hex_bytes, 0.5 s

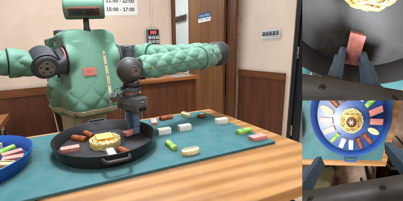R -521 22 607, 0 100 0, -81 0 -58, 110. L -75 277 799, 0 100 0, -68 0 73, 24. Base. Camera 313, -1 22 98, 100 5 0

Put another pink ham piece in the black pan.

8008008008008008000007FD80982C7FA7F97FFB9B800800800
